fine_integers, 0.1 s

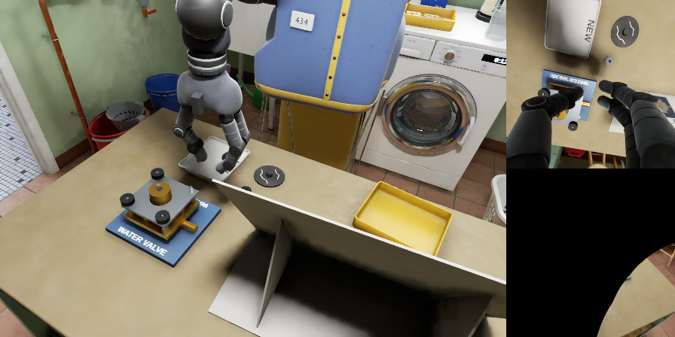R 641 -85 136, 0 -1 -100, -3 100 -1, 25, tips 0 -24 176, 15 23 178, -15 24 178. Camera 1090 161 552, -71 -25 -66, -36 93 3
64116,-8457,13581,522,-31382,137,2515,0,-2419,17630,1517,2331,17826,-1517,2362,17843

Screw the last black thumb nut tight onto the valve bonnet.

61084,-5302,12902,7824,-30328,97,2517,0,-2387,17639,1517,2343,17821,-1517,2337,17841
